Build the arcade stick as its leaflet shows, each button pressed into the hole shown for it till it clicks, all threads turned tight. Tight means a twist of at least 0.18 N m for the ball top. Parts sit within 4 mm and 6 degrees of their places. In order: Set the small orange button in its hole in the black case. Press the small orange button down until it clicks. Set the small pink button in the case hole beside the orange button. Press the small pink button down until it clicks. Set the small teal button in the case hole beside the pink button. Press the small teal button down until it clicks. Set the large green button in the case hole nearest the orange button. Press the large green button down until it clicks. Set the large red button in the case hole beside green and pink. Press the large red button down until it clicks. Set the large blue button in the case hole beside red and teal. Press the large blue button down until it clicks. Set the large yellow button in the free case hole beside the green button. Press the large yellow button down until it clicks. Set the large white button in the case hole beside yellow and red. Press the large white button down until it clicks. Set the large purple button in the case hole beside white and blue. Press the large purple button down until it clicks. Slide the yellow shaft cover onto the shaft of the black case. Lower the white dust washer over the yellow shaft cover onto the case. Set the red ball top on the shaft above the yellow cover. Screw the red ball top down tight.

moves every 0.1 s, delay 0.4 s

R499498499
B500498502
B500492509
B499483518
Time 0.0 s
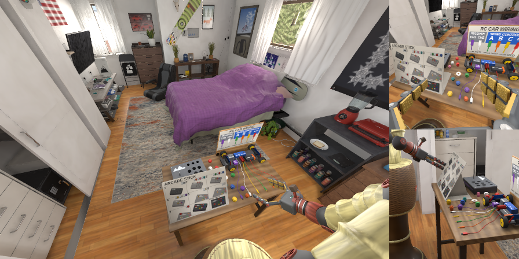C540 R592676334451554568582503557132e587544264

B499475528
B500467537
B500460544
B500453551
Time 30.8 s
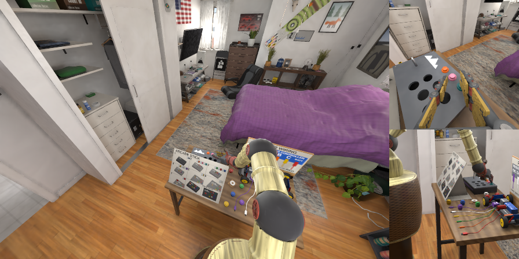C540 R547727433457555572585496553034e567598334

hold
hold
R495509492
R497500490495500502525
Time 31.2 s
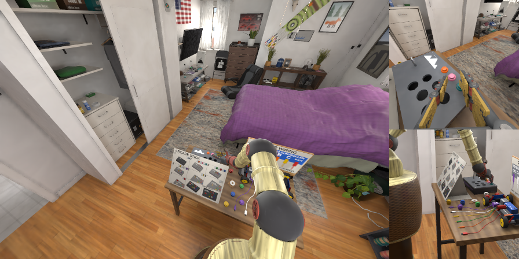C540 R547727433457555572585496553035e567598334

R504489483496502502500
R515481475497504502500
R527480468499507501500
R534489463500509501500
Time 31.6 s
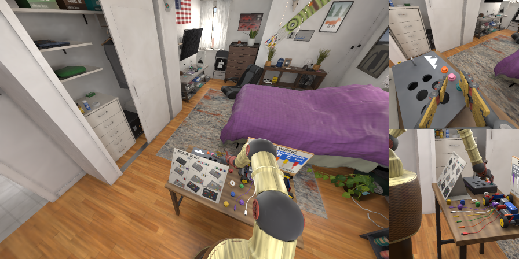C540 R547726432457556571585497553035e566596333

R536498459500510501500
R535500460500510501500
R532500459500510500500
R530500457500511500500
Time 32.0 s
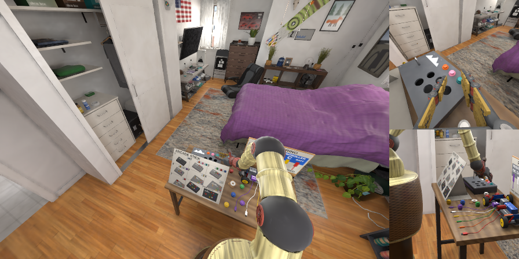C540 R555721420462557573588499547047e570587324

R529499455500511500500
R528499454500511500500
R527499453500511500500
R526500453500511500500
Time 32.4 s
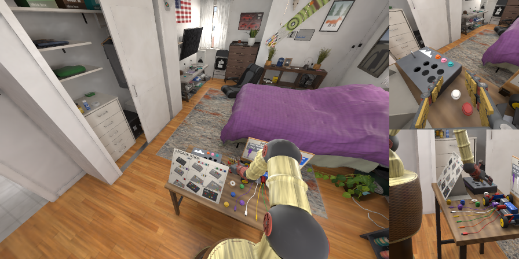C540 R568721404473556578594500533060e576583315

R526500453500511500500
R525501455500511500500
R520511463500509500500
R514521474500506500500
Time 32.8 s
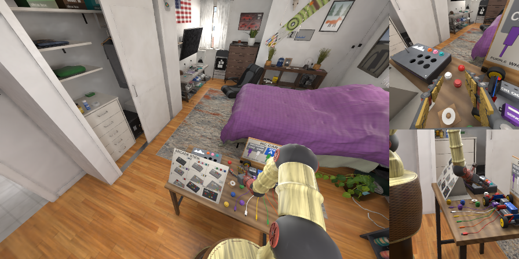C540 R580722385485556581598500518060e581581307

R507523487
R503517495
R499509498500501499500
Re504505510
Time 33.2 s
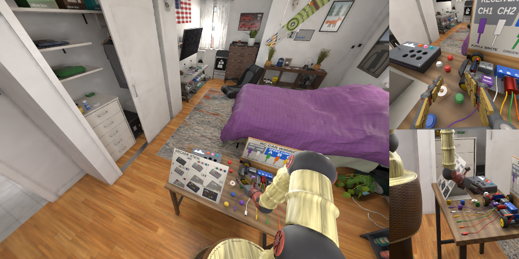C540 R589725369496556583600500505060e587584303

Re504501508
hold
hold
hold
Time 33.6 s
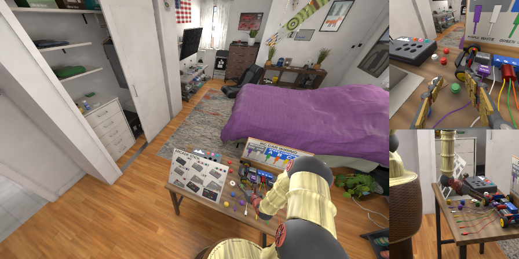C540 R590732366498556583600500503060e589589304

hold
hold
hold
R499498500
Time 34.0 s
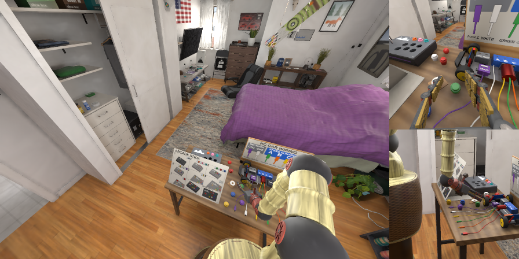C540 R590731367498556583600500502060e590589305

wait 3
R500505498500500500487
R500512498
R501517498
R501517498
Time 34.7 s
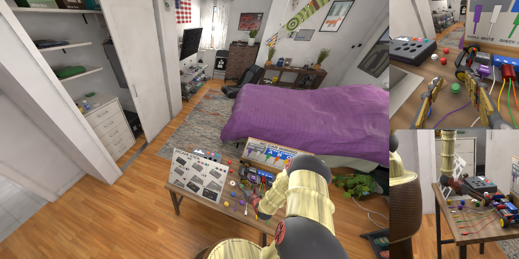C540 R590731367498556583600500502060e589588305

R500516498
R499512498500500500474
R500505499
R499501498
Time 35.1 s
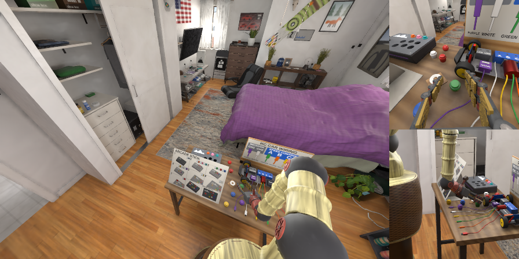C540 R591738366498556583600500503055e592595307

hold
hold
hold
R500488500500500500495
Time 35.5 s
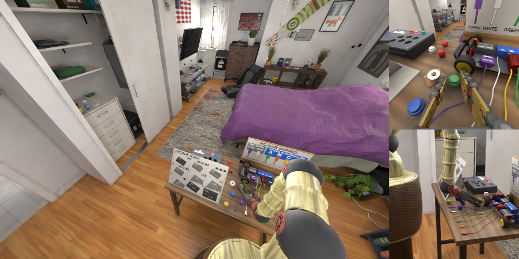C540 R591742366498556583600500503033e593599308

R499477501
R494464506500499500500
R486459513500496500500
R475465525501490500500
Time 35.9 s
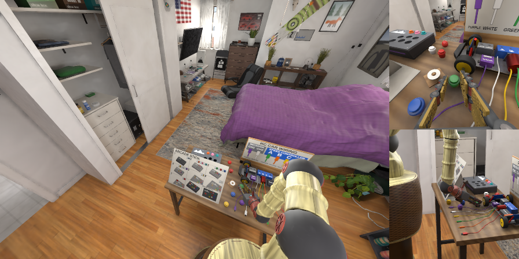C540 R591741366498556583600500502033e592598308

R466478534501484500500
R462490540500482500500
R461495541500482500500
R460497541500482500500
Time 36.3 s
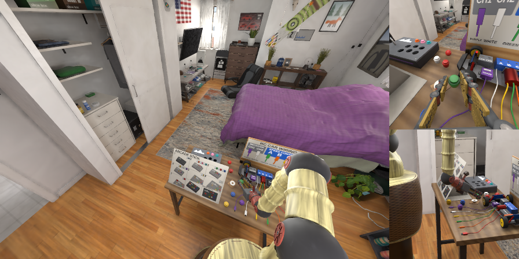C540 R586726372493556582600500509033e586584306

R460497540501482500500
R460496540501481500500
R459497540500480501500
R459497540500478501500
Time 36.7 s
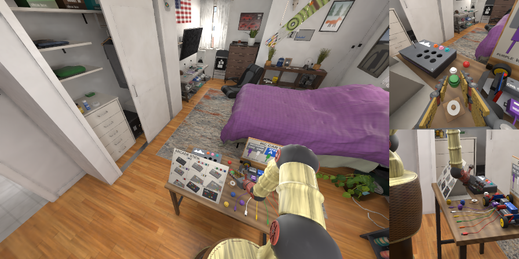C540 R570724389472556578594500533033e579583313

R459497539500477500500
R459497538501481500500
R457497536501486500500
R456499529501487500500
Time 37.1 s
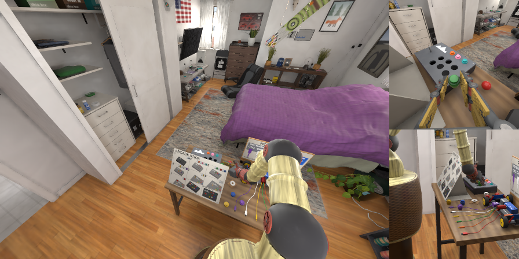C540 R553723406451556567581500559033e575587322

R458500523500486500500
R467503516500491500500
R479503510
R490501503501500501500
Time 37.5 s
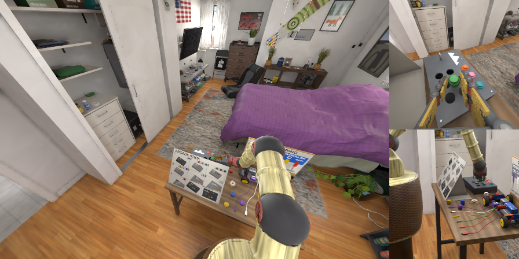C540 R535723420437556553564500576033e568593331

hold
R500499499
hold
hold
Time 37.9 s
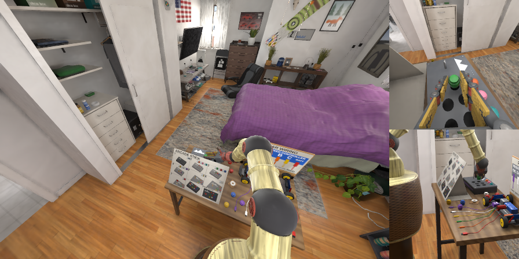C541 R526724425433556548558500581033e563597335

hold
R501498498
hold
hold
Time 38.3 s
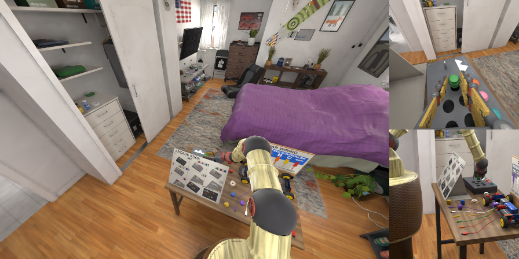C541 R525724426433556548558500581033e563597335

hold
R501504500
R502509500
R502511500
R501508500
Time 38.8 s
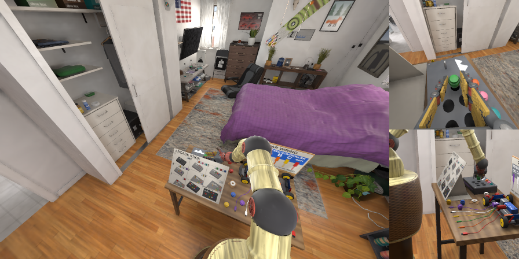C540 R525724425433556548558500581033e563597335

R500504498
R500500498500500500510
R500499498500500499508
hold
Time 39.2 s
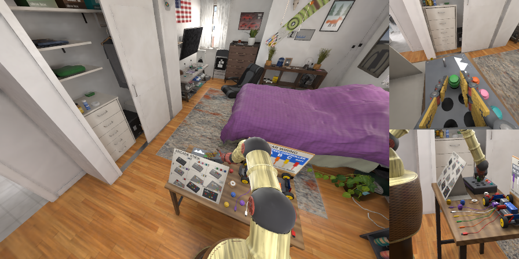C541 R526728426432556548558500581033e564601337

R500499499500500500500
hold
hold
R501497499
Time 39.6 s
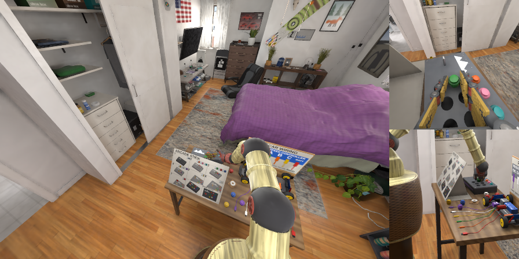C540 R526729426433556548558499581033e564601337

R500491498
R498484496500498500500
R492486490500494500500
R487493485500491500500
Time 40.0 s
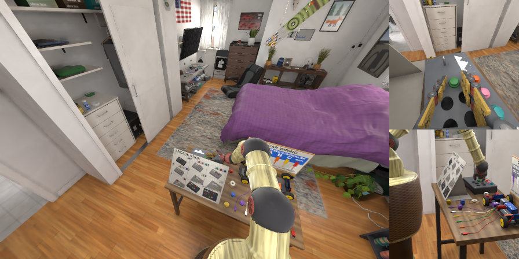C540 R526729426432556548558500581040e564601337

R488501487500493500500
R493504492500496500500
R498507495
R500511496
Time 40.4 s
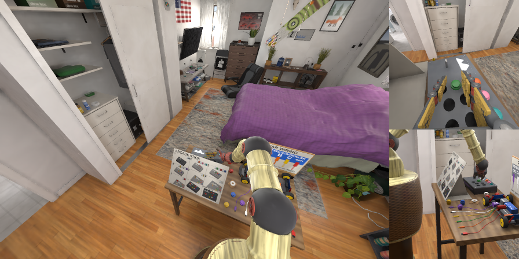C540 R524725423430556545554500584041e563598336

R500515495
R499518494
R499518494
hold
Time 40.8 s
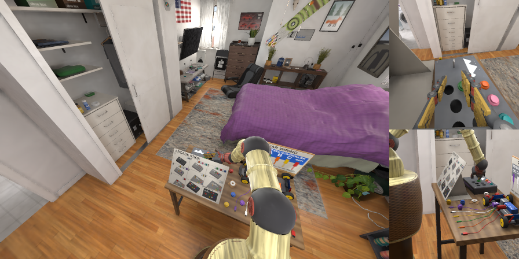C540 R521726421428555542549499587041e563599337

hold
hold
R504510492
R511502490494500499519
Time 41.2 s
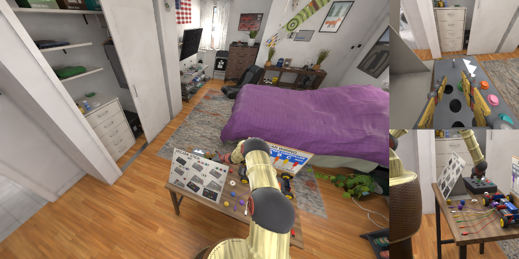C540 R522727423428554543549496587041e563601339

R528495487494500498500
R546490484494499496500
R555487485495498495500
R555493486495497493500
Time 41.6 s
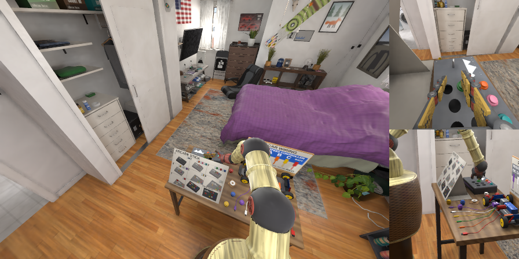C540 R522726422427554543549496587040e565600338

R554502487495496492500
R555505489496496492500
R555507487496496492500
R553507484496496493500
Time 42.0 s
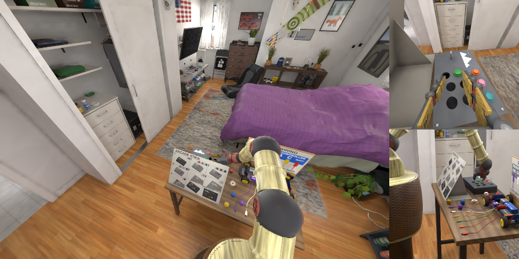C540 R540724415430560538547499588055e574594332

R548508480497497493500
R541509476498498494500
R529507479499499496500
R518504485
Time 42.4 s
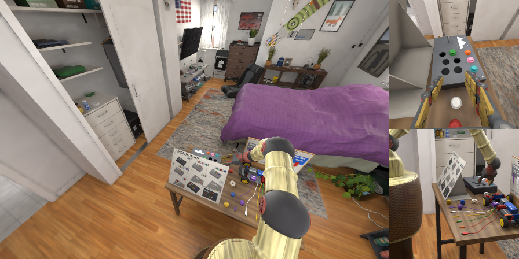C541 R562727410435569530541500591060e585595330

R507502492
hold
hold
hold
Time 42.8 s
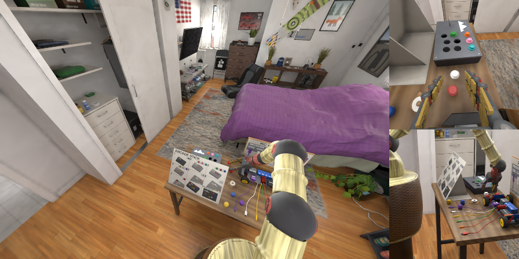C540 R577730402438574527539499592060e592595327

R500498499
hold
R500502499500500500487
R500508499
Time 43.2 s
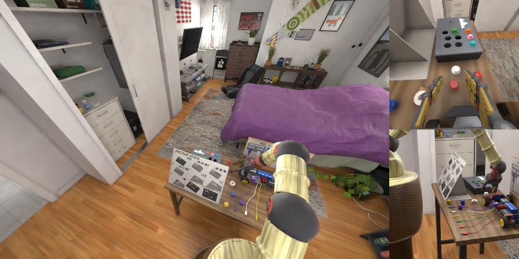C540 R579731401438574526539500592060e592595327

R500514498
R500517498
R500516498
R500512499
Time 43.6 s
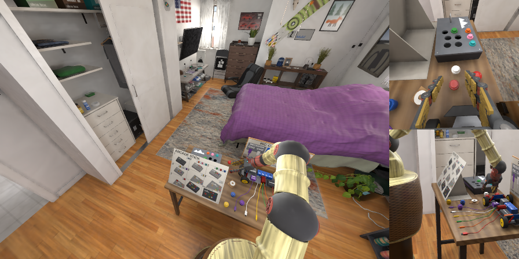C540 R579732401438574526539500592060e593597328

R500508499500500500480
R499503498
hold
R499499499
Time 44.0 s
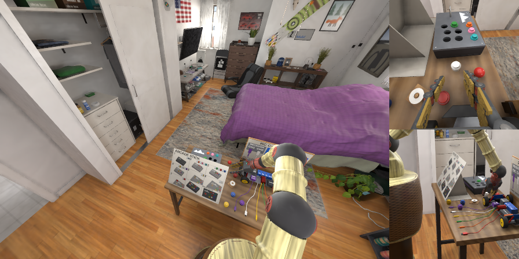C540 R579739401438574526539500592047e594602329

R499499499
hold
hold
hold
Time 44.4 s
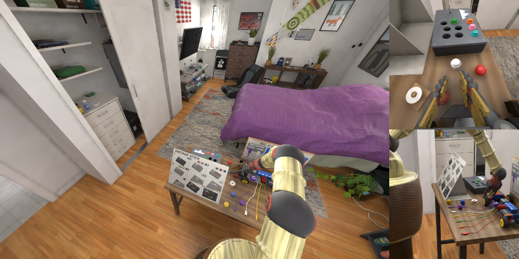C540 R579741401438574526539500592029e594604329

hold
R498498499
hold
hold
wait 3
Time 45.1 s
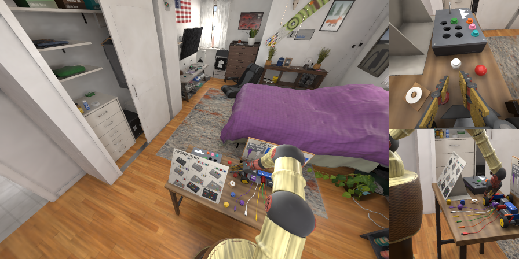C540 R579741401438574526539500592029e594604329

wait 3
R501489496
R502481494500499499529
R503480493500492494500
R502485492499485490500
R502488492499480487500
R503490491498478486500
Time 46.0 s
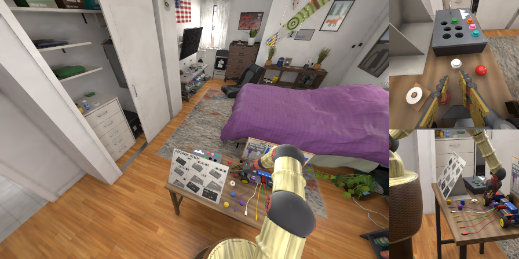C541 R579739400438574526539500592029e594600328

R503491491498477486500
R504492491498478486500
R503493491499479486500
R503495492499481487500
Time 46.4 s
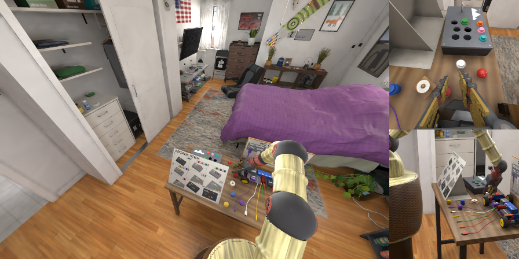C540 R581734397445583513517497598035e589594329

R503498491499487492500
R503499491499494496500
R502500493
R500499497500499499500
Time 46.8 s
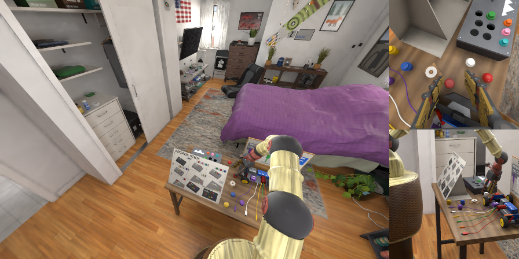C540 R583731393461592496486498599058e583589330

hold
hold
R499504499500500500489
R500510499
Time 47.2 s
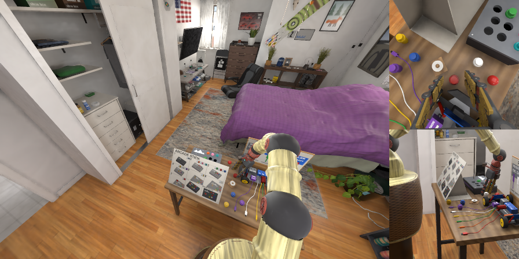C540 R584731391467594492478500598058e582588330

R501515499
R501516500
R499514499
R499510499501500500473
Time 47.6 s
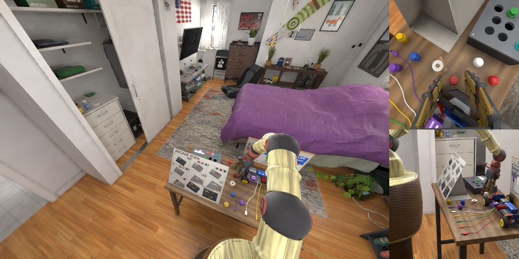C540 R584733391467594492477500597058e582590331

R499504498
R499501498
hold
hold
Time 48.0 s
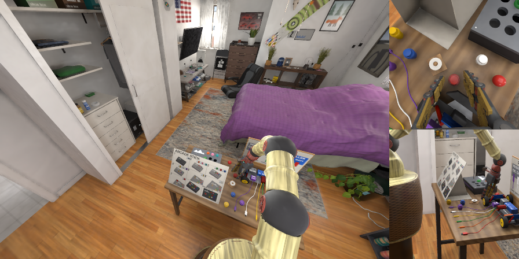C541 R584740391467594492477500597045e583595332

R497490501500500500495
R494480503
R486469509
R478466512500502500500
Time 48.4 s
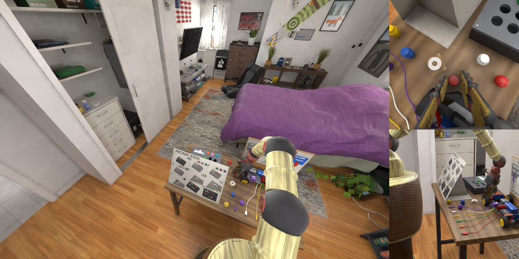C540 R585741391466594492477500597033e583595332

R474469517500509500500
R472477519500516500500
R470483521500522501500
R467487522500525501500
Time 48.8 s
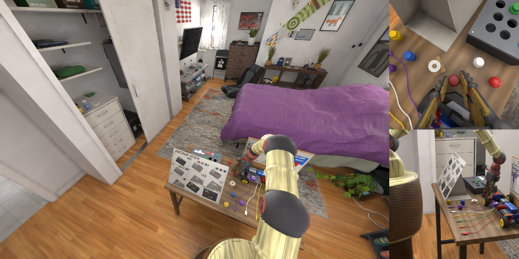C540 R581732393467594493478500597033e579588331

R465491523500526500500
R463494525501526500500
R462495526501526501500
R464496524501526501500
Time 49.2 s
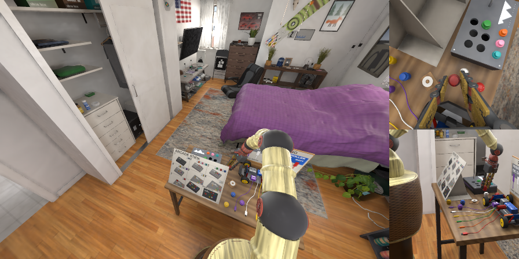C540 R571724401466594499498500600033e574584330

R467497522501526500500
R470498521501524500500
R469499521500517501500
R469501520500508501500
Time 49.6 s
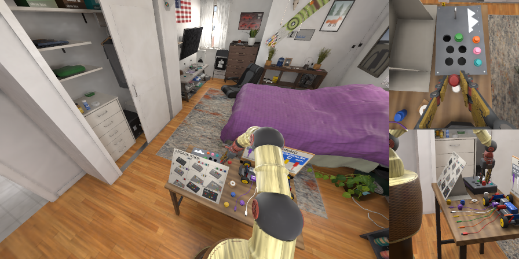C540 R554722413469594513539500592033e562581331

R475502516501503500500
R484501510
R493499504
hold
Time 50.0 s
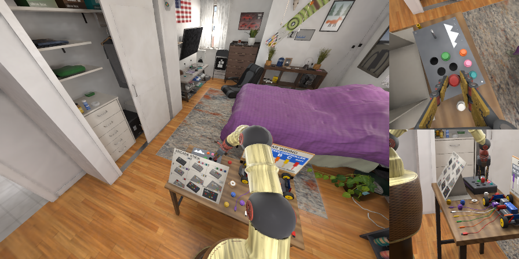C540 R541722422474594521564501577033e553582334

hold
hold
hold
hold
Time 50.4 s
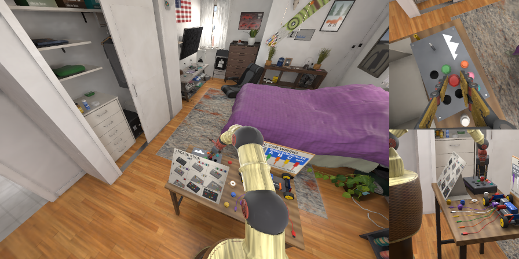C541 R535723426475594523566500576033e551584335

R502499499
hold
hold
R501498499
hold
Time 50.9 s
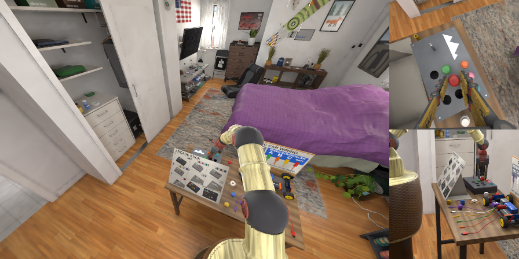C541 R535723426474594523565500576033e551584335

hold
R502504498
R502509498
R502510498
R502505499
R501503499
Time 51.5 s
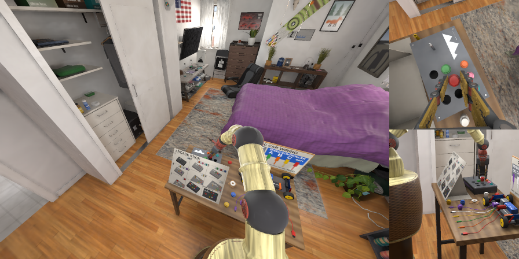C540 R535724426474594523565500576033e551584335

R501503499
R501503499
R501503499
hold
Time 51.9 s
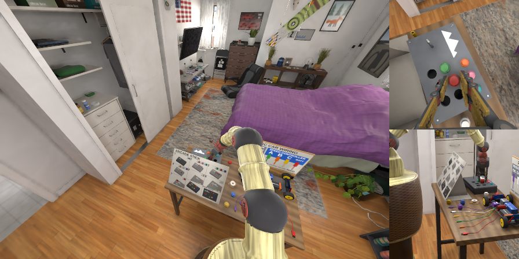C541 R536728426474594523565500576033e551587336

hold
hold
hold
hold
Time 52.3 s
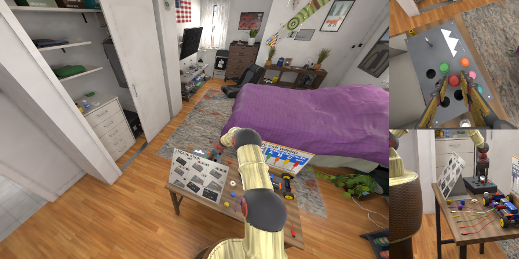C541 R536730426474594523565500576033e551588337

R500499499500500500510
R500499499500500500508
hold
hold
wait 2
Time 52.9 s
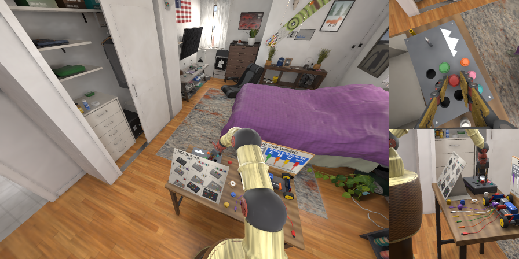C541 R536730426475594522565500576033e551588337

R501493497
R500485495
R498480494503499505500
R496484493509498512500
